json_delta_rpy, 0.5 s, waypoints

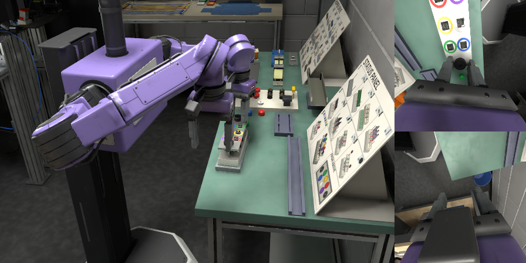R 420 -260 181, 0 0 -100, 100 6 0, 70. L 408 59 91, 0 0 -100, -96 28 0, 36. Camera 662 -1039 672, -29 82 -49, 95 31 -4

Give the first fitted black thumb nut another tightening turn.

{"right": {"position": {"x": -0.4, "y": -0.1, "z": 0.5}, "rotation": {"roll": 0.1, "pitch": -0.2, "yaw": 0.5}}, "left": {"position": {"x": 0.0, "y": 0.1, "z": 1.1}, "rotation": {"roll": 0.1, "pitch": -0.1, "yaw": 76.1}}}
